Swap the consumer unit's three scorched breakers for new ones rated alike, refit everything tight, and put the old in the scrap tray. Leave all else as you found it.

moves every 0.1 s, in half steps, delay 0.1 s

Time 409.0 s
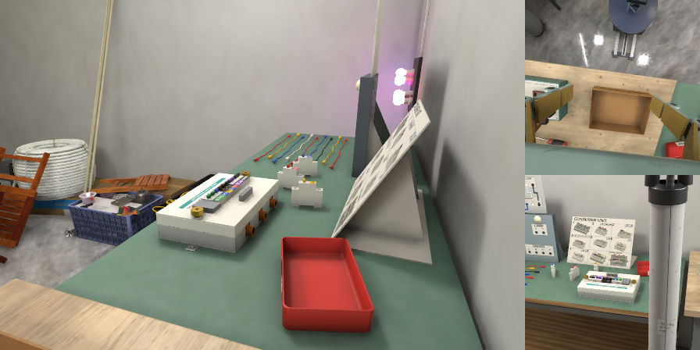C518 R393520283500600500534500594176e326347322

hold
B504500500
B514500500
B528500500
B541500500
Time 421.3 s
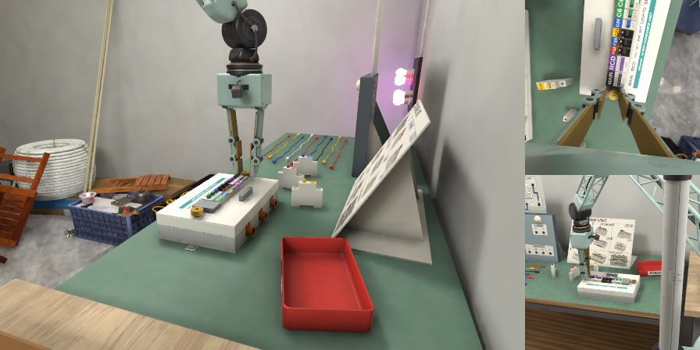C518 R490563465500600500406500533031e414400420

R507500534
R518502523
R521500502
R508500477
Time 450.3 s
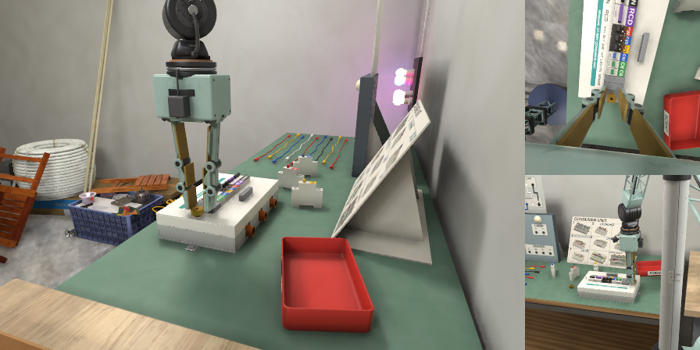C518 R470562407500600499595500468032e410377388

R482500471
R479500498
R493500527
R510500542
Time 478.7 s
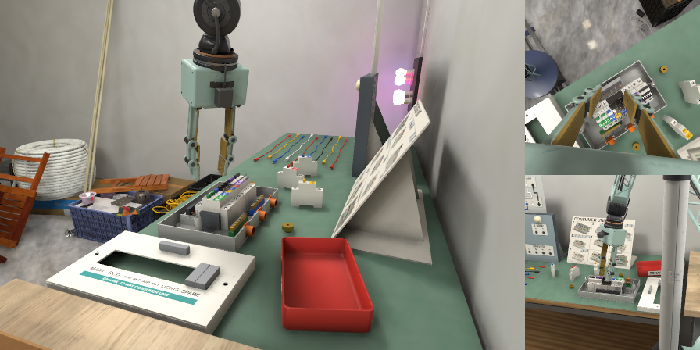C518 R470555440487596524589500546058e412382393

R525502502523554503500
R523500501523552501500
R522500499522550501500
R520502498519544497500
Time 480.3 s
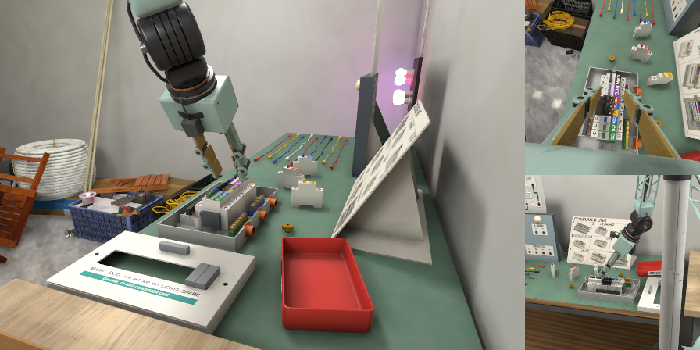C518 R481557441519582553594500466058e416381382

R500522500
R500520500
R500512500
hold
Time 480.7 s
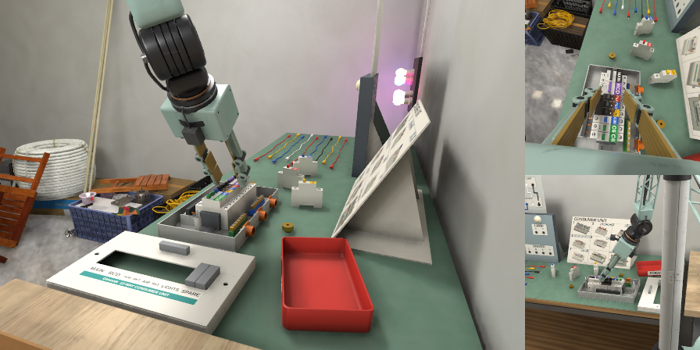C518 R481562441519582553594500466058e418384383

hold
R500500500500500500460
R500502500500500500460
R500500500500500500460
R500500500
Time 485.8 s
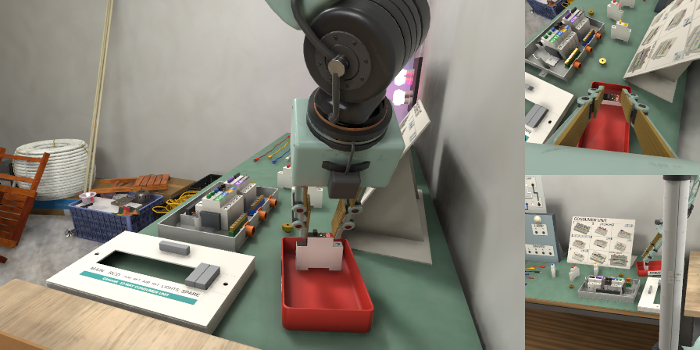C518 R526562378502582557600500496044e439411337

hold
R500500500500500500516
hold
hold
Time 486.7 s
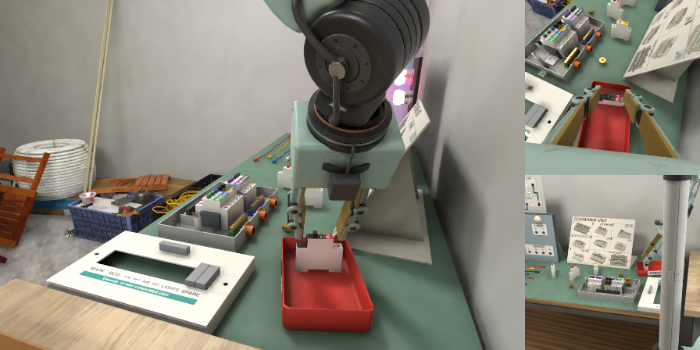C518 R526563378502583556600500497060e440411337

R498470510500502500500
R499468528500504500503
R498476556500506500503
R496488581500510500503
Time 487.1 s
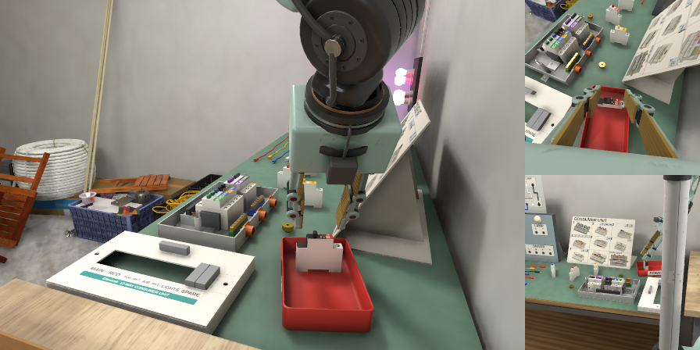C518 R526557381503582557600499495060e437407339

R497498597500512500503
R496500601500512500500
R496498601500514500500
R496498601500514500500
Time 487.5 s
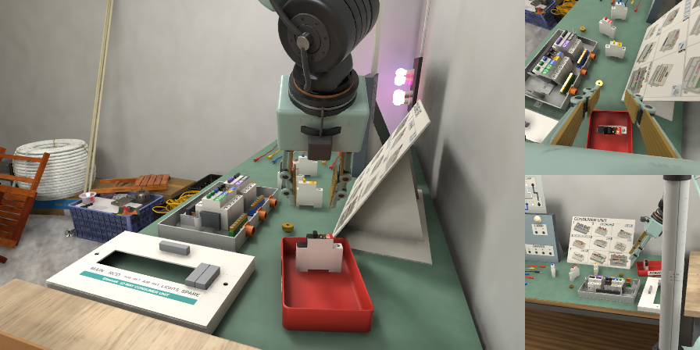C518 R525556400508583556599500487063e435403352

R496500601500514500500
R496500601501514498500
R496498601501512498500
R496498601501512498500
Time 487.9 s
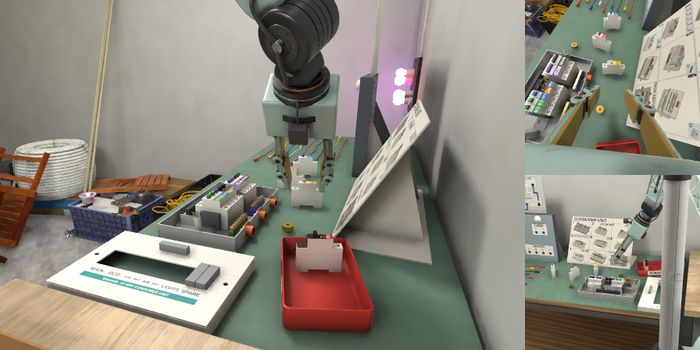C518 R524556423514583554597500476063e432400366

R496500601503514499500
R496498601503514499500
R497498599501514498500
R496500601501514498500
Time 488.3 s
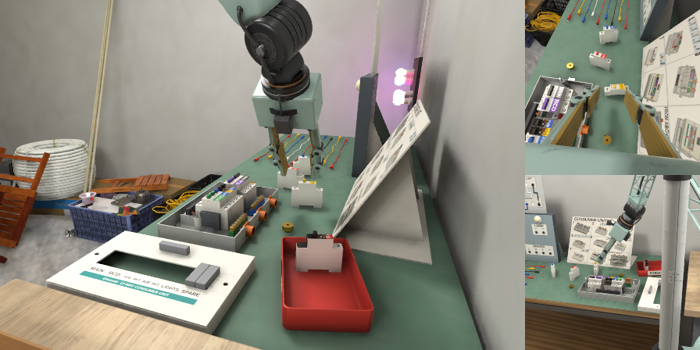C518 R523556445519583553594500466063e429399381

R496498601501512498500
R498498600501512498500
R497500597501514498500
R497500592501512498500
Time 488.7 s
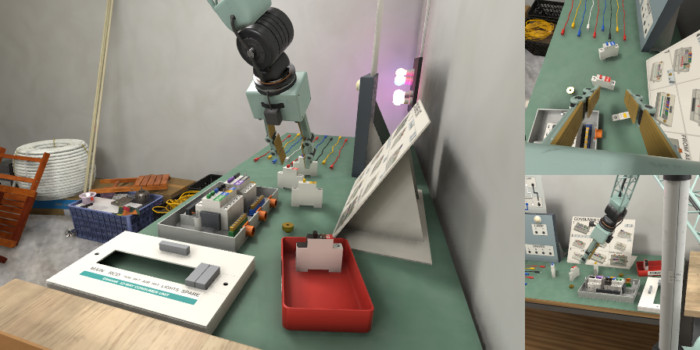C518 R522556467524583551590500457063e425400396

R498504571501510498500
R499510539
R501512513503502499500
R502508505
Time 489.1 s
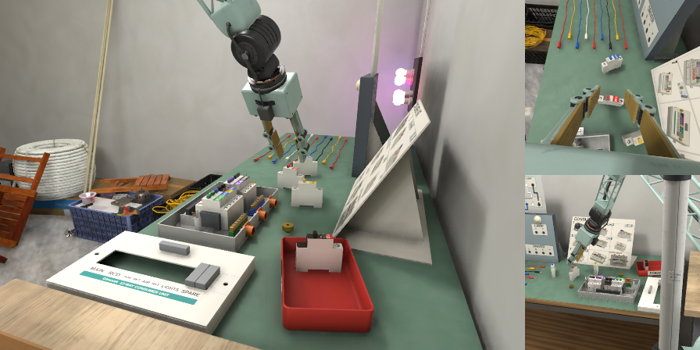C518 R521557482528583548587499451063e422403407

R501504503
hold
hold
hold
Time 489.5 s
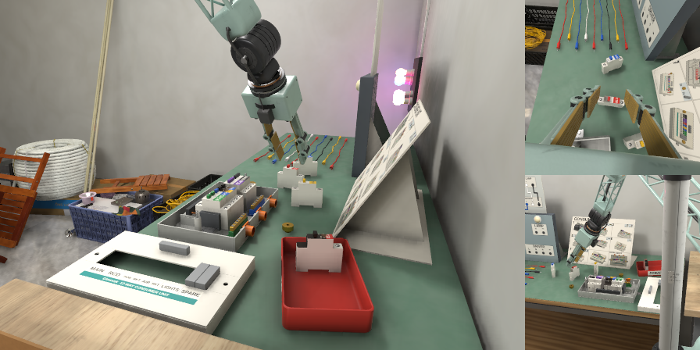C518 R521558483528582549587500451063e423404407

R500510500500500500495
R500522500
R502526501500502500500
R500522500
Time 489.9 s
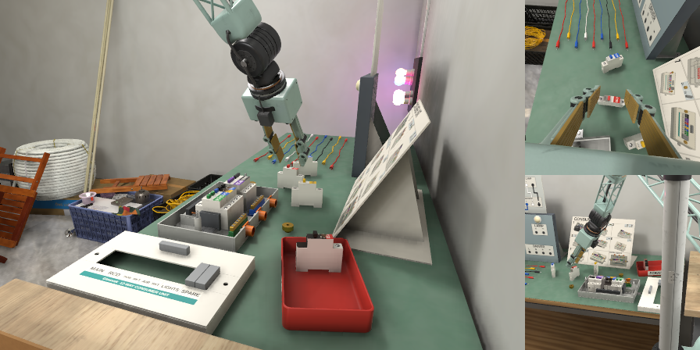C518 R521561483528583549587500450062e424405408

R501514498
hold
R500500500
R500498500500500500460
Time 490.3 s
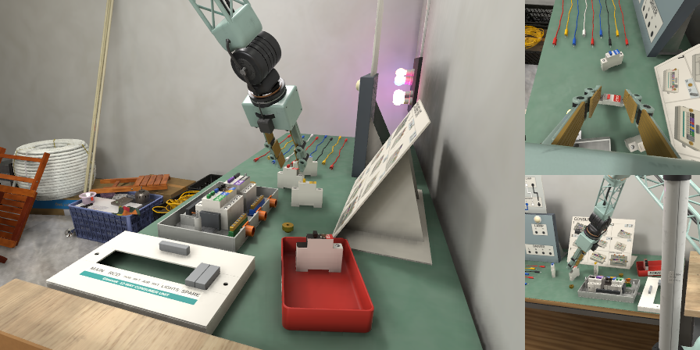C518 R522564483528582549586500450058e425407408

R500500500500500500460
R500500500500500500460
hold
R500500500500500500460
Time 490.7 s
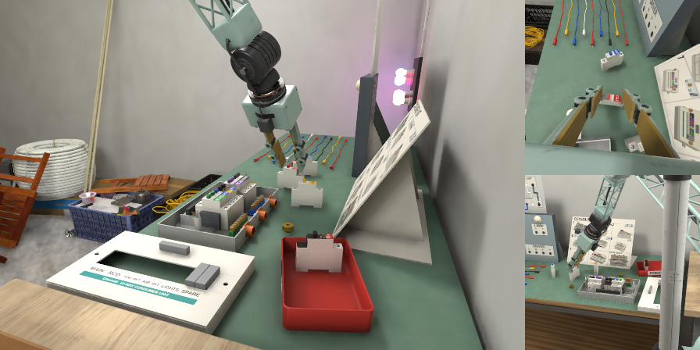C518 R522564483529582549586500450046e425407408

R500500500500500500490
R500500500500500500490
R500500500500500500490
hold
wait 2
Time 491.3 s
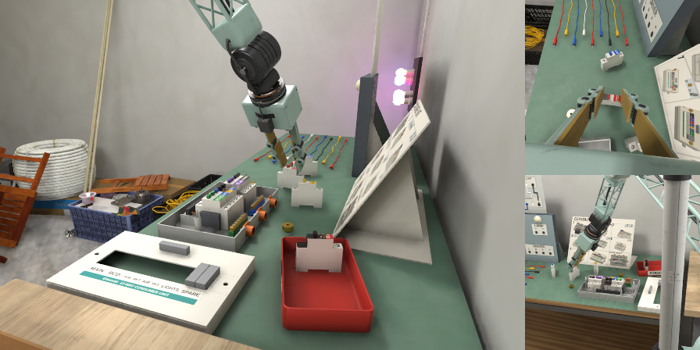C518 R522564483528582549586500450044e425407408

hold
R500486500
R500468500
R498440499
R496420498
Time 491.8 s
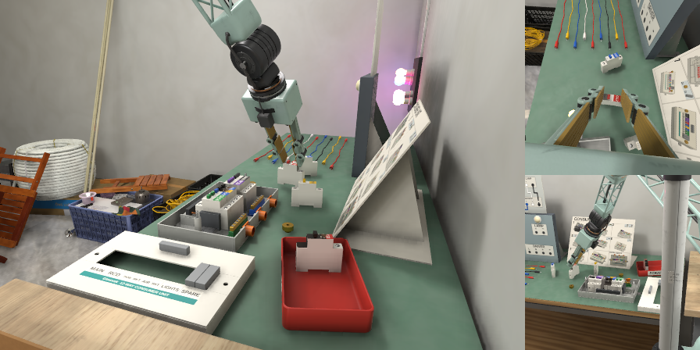C518 R522559483529582549586500450044e424405408

R491410492
R482418481499496502500
R462450462499494502500
R443478440500492500500
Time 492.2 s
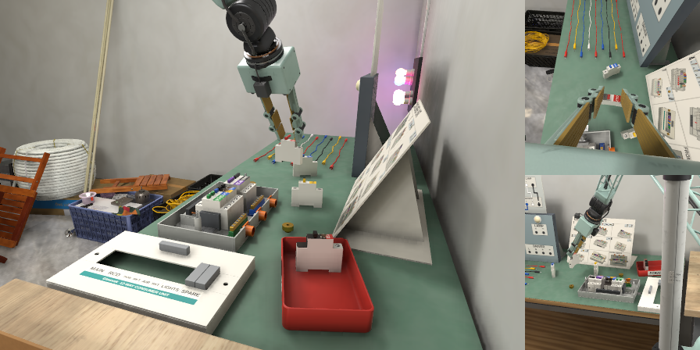C518 R519541480528582549587499451044e417392404

R432494429500490500500
R428500425500490504500
R425504426498490506500
R426504424498488504500
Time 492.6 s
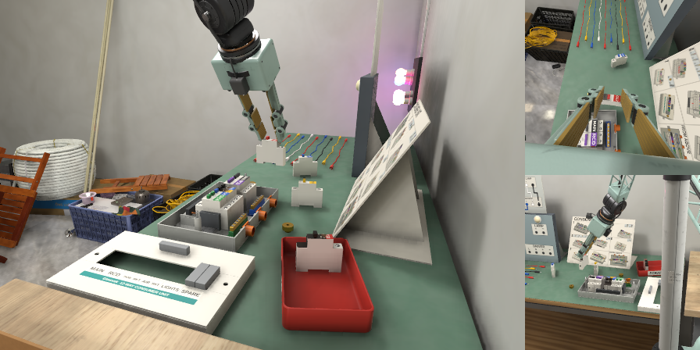C518 R504539465527582551590499456044e411381395

R425502426498488504500
R427504427498488506500
R432502431498490506500
R437504438498490504500
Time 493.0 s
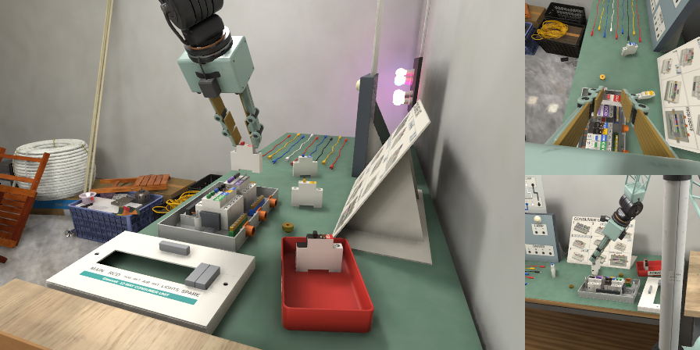C518 R488539449523582553593499462044e407373385

R458510460
R480516481
R492516492
R497508497
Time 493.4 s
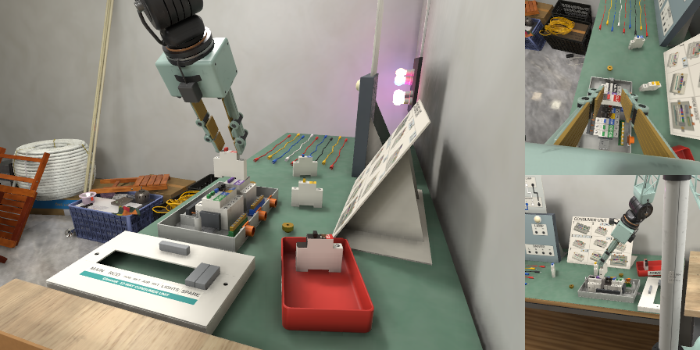C518 R481541441520582553594499466044e405370380

R498504499
R498502499
hold
hold
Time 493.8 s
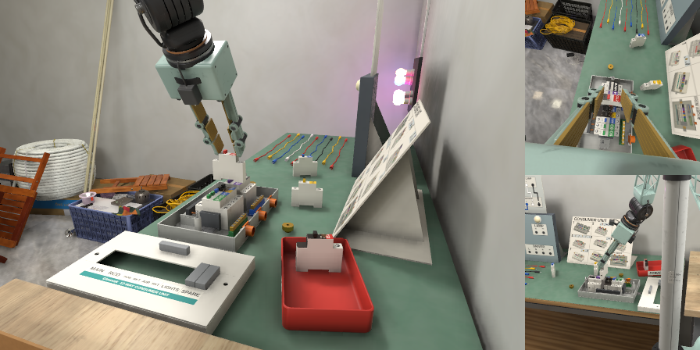C518 R481542441520582553594500466044e406371380

hold
R500506500
R500512500502498501500
R500518500
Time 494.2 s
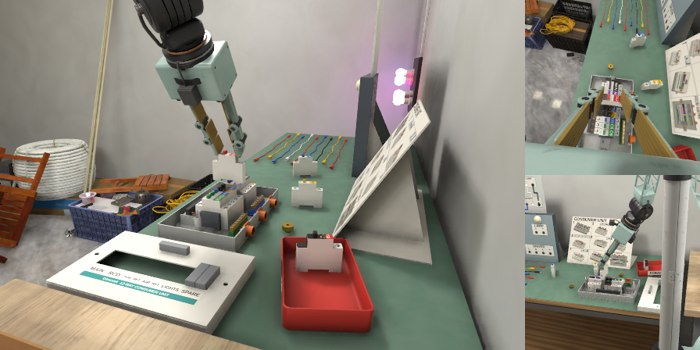C518 R481543441520582553594500466044e406371380

R501518498
R501514498
R500512500
R500508500
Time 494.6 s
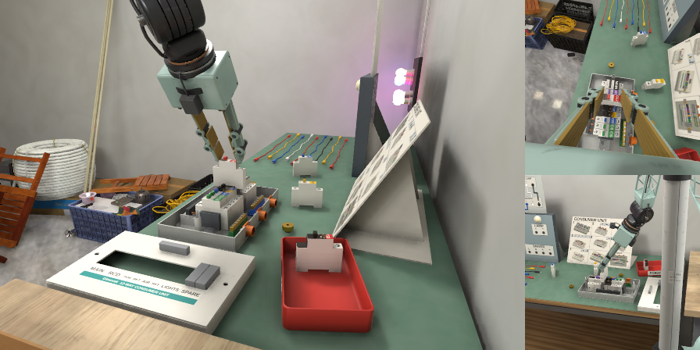C518 R481546441519582554594500467044e409374380

hold
hold
hold
R500512500
R500528500
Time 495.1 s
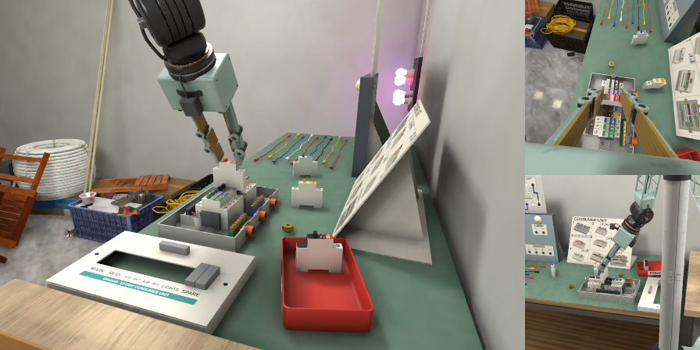C518 R481547441519582554594500467044e410374380

R500546500
R500554500
R501548498
R500536500
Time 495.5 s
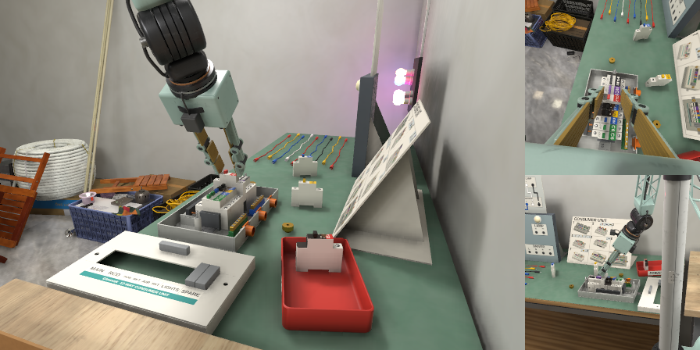C518 R481556441519582554594500467044e415381381

R498524499
R499520502
R501518503
R502522505
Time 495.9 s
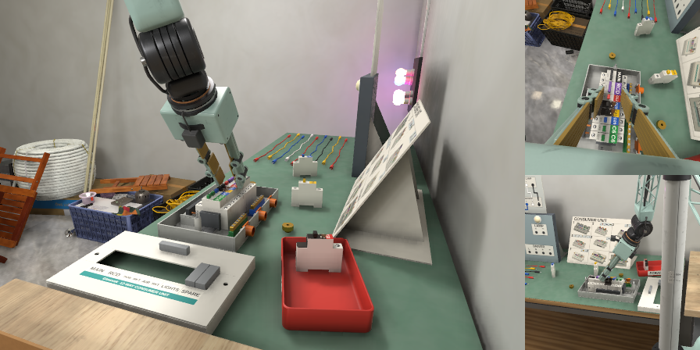C518 R481562441519582554594500467044e419385382

R502524505
hold
hold
R501516503
R500506500
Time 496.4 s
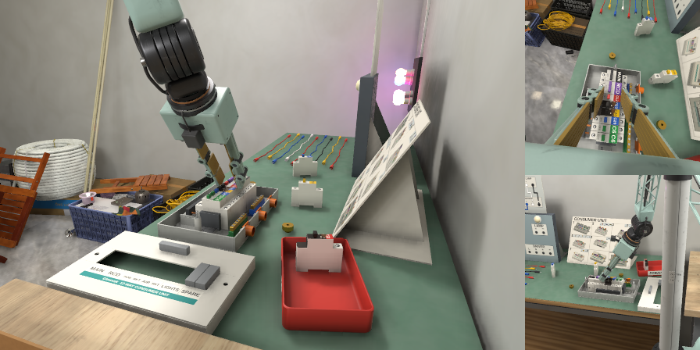C518 R481562441519582554594500467044e419385382

R500502500
R500498500
R500496500
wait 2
R500496500500500500514
hold
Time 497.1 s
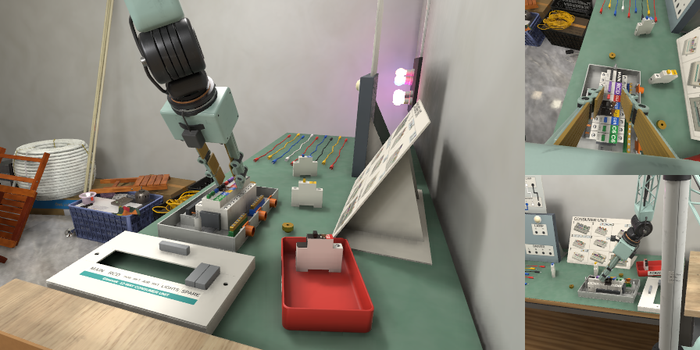C518 R481562441519582554594500467044e418385382

hold
R499498497
hold
hold
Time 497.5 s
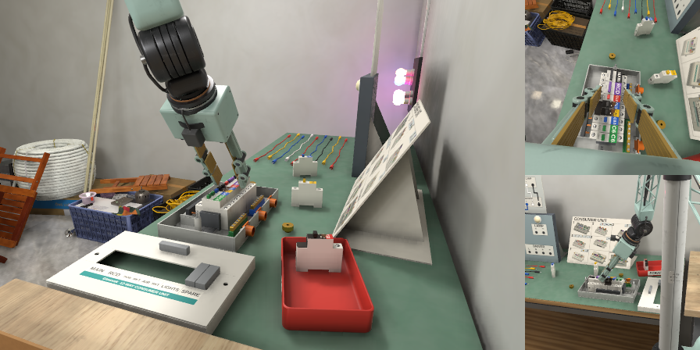C518 R481562440519582554594500467058e418384382

R498500495
R495498487497500501500
R493500482
R493504482
